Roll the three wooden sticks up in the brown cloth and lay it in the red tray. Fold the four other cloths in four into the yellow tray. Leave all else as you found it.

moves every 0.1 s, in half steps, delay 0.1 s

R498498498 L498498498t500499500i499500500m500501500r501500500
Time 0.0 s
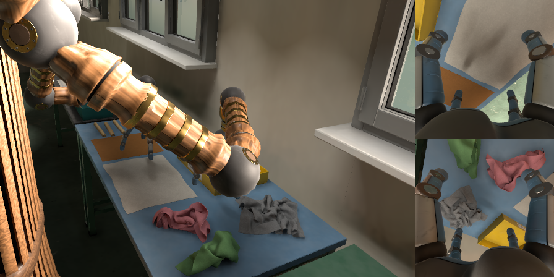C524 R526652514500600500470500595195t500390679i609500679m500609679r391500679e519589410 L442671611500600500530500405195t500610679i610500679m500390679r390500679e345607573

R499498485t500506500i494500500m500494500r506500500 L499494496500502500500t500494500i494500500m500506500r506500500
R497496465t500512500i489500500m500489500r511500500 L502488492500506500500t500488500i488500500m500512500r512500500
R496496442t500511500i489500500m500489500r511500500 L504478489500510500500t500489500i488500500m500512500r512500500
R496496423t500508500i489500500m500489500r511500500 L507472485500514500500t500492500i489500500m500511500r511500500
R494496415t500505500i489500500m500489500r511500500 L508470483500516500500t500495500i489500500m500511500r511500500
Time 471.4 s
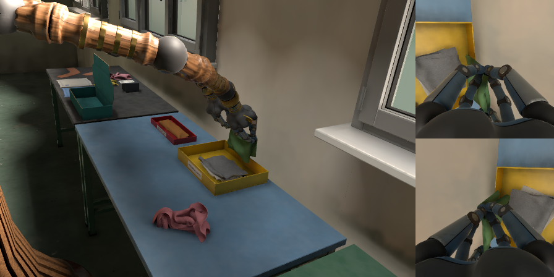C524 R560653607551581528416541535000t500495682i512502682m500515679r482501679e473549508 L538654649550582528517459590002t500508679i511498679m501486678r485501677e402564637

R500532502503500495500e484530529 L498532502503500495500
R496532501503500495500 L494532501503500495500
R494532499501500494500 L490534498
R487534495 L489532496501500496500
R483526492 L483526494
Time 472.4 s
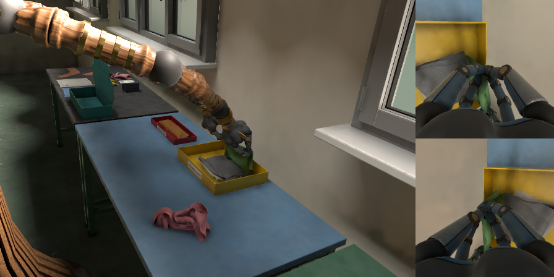C524 R556669605554579529417543535000t500495682i512502682m500515679r482501679e470558508 L533670647553579529516457589002t500508679i511498679m501486678r485501677e398573635

R469516483499500506500 L468514485497500505500
R469516483499500506500 L468516485497500505500
R471516484497500503500e498504502 L470516485497500503500
R470518485497500503500 L470518485497500503500
R472516488497500505500 L470518487497500505500
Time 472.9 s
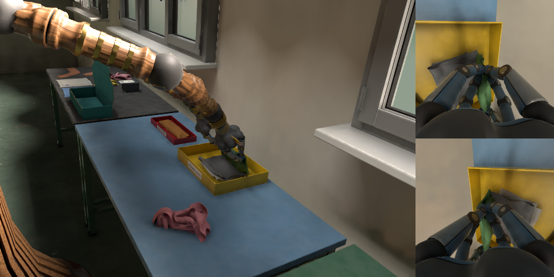C524 R548674600551582528415541535000t500495682i512502682m500515679r482501679e471559503 L525674642550582528517459590002t500508679i511498679m501486678r485501677e394575640

R472520486496500507500 L470518487496500507500
R474520486497500505500 L472520488496502507500
R472522488497500505500 L474522486497502505500
R472522488496500507500 L474522488497500505500
R474522486496500507500 L474522488496498507500
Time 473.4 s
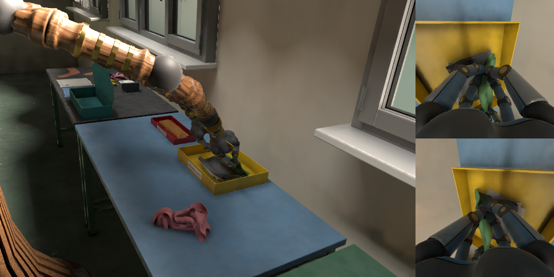C524 R541680597546585525413537534000t500495682i512502682m500515679r482501679e471561500 L518681638546585525520463591002t500508679i511498679m501486678r485501677e391579641

R474520486494500507500 L474520488496500507500
R474520488494500507500 L476520489496500507500
R477518491496500507500 L477518491496500509500
R481516492496500507500 L479516491496500507500
R485512493497500505500 L483512492497500505500
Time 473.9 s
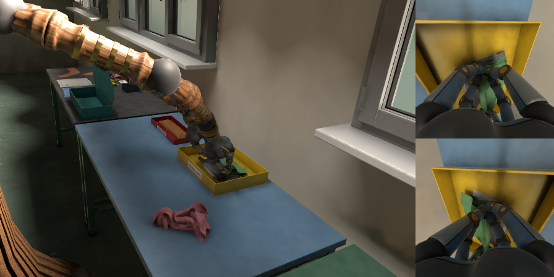C524 R535687593540589522411532532000t500495682i512502682m500515679r482501679e470563500 L512688635539589522522468592002t500508679i511498679m501486678r485501677e390581640

R487506495497500503500 L487508493497500503500
R493502496
hold
hold
hold
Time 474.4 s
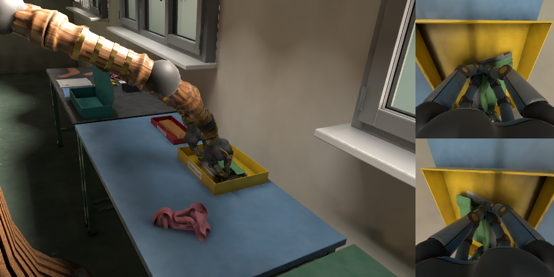C524 R533689592537591520410530532000t500495682i512502682m500515679r482501679e469564501 L510690634537591521523470593002t500508679i511498679m501486678r485501677e390582639

hold
hold
hold
L498498500
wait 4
R496496499500500502500t500509496i486498492m500491495r510499495 L496496501500500502500t500496497i491502495m499508496r505499497
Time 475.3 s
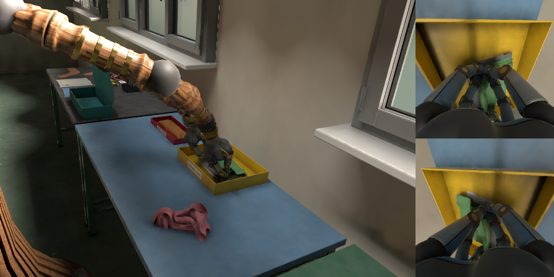C524 R533689592537591520410530532000t500495682i512502682m500515679r482501679e469564501 L510690634537591521523470592002t500508679i511498679m501486678r485501677e390582639

R495494497499500504500t500492501i503498496m500504498r497499498 L494496501t500512501i507502498m499493499r492499500
R497494497t500475501i520498498m500521501r483499500 L494494501497500503500t500526501i526502502m499479501r478499502
R497494497498500502500t500466497i526498498m499521500r479499500 L494494501t500529501i529501501m499477501r474499502
R497494497497500503500i523499500m499521501r482500501 L494492501497500503500t500517499i524501501m500478501
R497492497497500503500t500486497 L494494501t500510499
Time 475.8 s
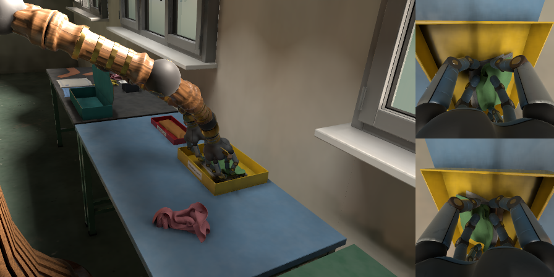C524 R532689592535592519409528531044t500468681i531500679m500532679r466500678e470564501 L509689634535592519524472593047t500535680i533499679m500468678r464500679e391581639

R497492497497500503500t500496499m500506500e499496516 L494494501499500504500
R495492497499500504500m500502500 L494492501499500504500
R497492497499500504500 L494490501497500503500i501500500
R497492495497500503500 L493490503
R495490497 L492490500500500502500
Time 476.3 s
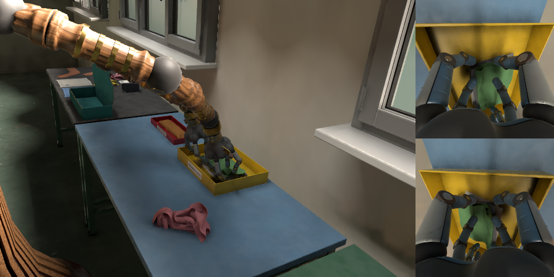C524 R532688591532593518408525531060t500460679i540500679m500540679r460500679e470562501 L508688634531593517525474593063t500541679i541500679m500458678r458500679e391580639

R495486497498500502500 L492488500499500504500
R493472494497500503500 L490472500497500503500e509482506
R490454490499500506500 L486454499497500503500
R485440483497500505500 L478442497495500505500
R480438471496500507500 L470438496495500505500
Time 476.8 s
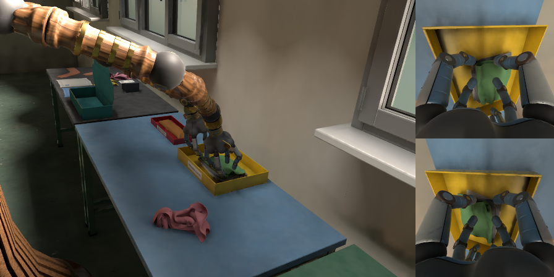C524 R531680589528595516408523531060t500460679i540500679m500540679r460500679e472557498 L506681634528595516525477594063t500541679i541500679m500458678r458500679e390577644

R477442456496500509500e517458461 L462442498493500505500
R474448439494500511500 L453454498489500502500
R473456427494500511500 L447462499489500502500
R470464418494500511500 L445466500489500504500e458496542
R473474415494500511500 L447472499489500502500e461498537
